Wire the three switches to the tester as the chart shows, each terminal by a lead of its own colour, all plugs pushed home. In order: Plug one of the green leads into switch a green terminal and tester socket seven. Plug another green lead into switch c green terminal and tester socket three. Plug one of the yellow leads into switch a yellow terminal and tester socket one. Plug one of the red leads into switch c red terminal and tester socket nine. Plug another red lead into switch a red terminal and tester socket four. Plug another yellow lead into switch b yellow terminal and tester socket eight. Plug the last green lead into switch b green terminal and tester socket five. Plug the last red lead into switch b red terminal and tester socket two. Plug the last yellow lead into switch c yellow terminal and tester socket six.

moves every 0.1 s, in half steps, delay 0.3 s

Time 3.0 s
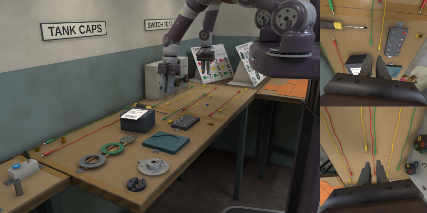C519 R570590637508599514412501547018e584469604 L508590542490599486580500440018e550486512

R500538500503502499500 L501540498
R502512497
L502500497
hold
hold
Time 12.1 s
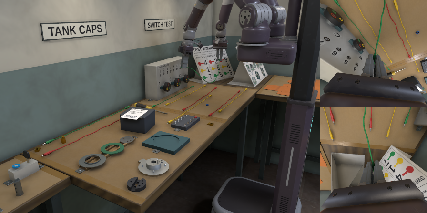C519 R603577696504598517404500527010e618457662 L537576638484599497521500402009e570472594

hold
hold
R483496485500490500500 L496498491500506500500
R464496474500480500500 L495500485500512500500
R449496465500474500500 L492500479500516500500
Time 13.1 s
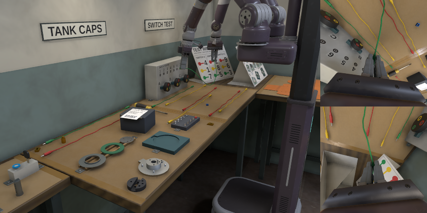C519 R588577688501598518400501501010e611457655 L535577634483599499506500400009e568470592

R434496454500466500500 L489500475500520500500
R434494454499466502500 L490502473500520500500
R434494454499466502500 L489500475500522500500
R436496455499466502500 L491500476500520500500
R435496457499466502500 L492502474500520500500
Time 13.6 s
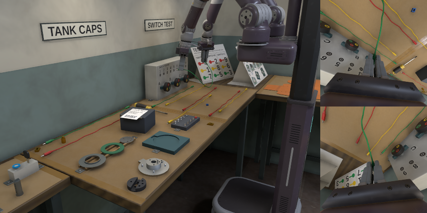C519 R570576676495598517405501469010e602457647 L531577627483599502485500401009e566468588

R438496459499466502500 L490504478500522500500
R445500467500466500500 L491516483500522500500
R453504477500466500500 L491530488500520500500
R464508490499466502500 L491548495500520500500
R471514502499466502500 L493560500500520500500
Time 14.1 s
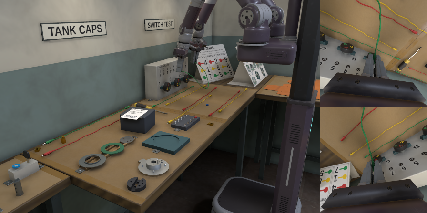C519 R553575665490599514420501440010e594460641 L528580621484599506465500406009e562467585

R476520509502468501500 L494570503502520501500
R481524509502470501500 L492574505502518501500
R487526506500480500500 L495564504502512501500
R492528505500492500500 L499550502
R499518502 L500528500
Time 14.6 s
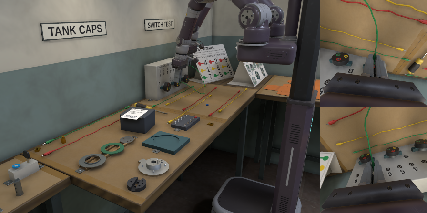C519 R544581665486599510443500418010e590466642 L525597622486599508448500415009e556481588

hold
hold
hold
hold
hold
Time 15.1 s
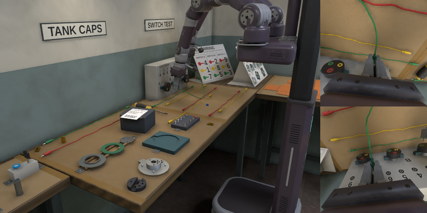C519 R543585666486599509446500416010e588470644 L525605622486599509446500416009e555487590

hold
L503500499
R503498499
hold
hold
hold
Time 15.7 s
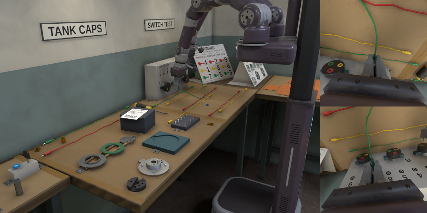C519 R543585666486599509446500416010e588470644 L525605622486599509446500416009e555487590

R499498497 L496496502
R498500499497500501500 L490496506500502500500
R495500501 L489498507
R492498505 L489498507500500500500
R491496507 L490498506
R489498507 L490498506
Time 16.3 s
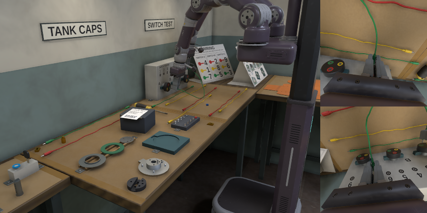C519 R542585667486599508446499416010e588471644 L523605624486599509446500416009e554488590

R481498512 L481496512
R474498517 L471498518
R474498517502502501500 L474498517
R473500519 L477498515
R474500517 L478498513
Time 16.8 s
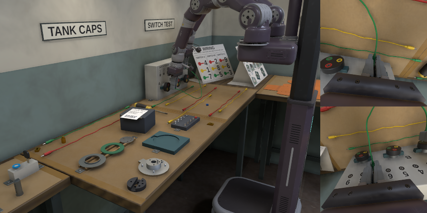C519 R540585668487599507446499416010e587474645 L520604626487599508446500416009e553491591

R481500512 L482498510
R491498507 L491498507
R500498500 L500498500
R503498499 L503498499
hold
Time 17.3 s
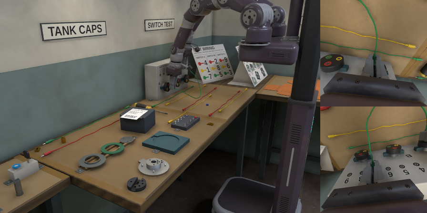C519 R539585669487599507446499416010e587475646 L519604626487599508446500416009e552491591

hold
R500498500502500501510 L500498500500500500510
R500498500502500501508 L500498500500500500508
L501498498
hold
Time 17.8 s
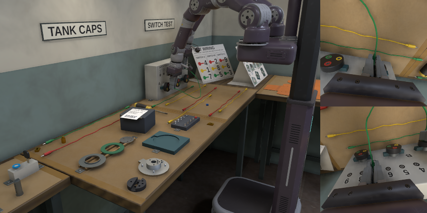C519 R538585669486599508446499416020e587473645 L519604626487599509446500416018e553490591

R504494498 L504492498
R508474495500502500500 L508468495500496500500
R510458494500508500500 L510444492500490500500
R509462493500516500500 L513434489500478500500
R508478495500522500500 L513434489500468500500
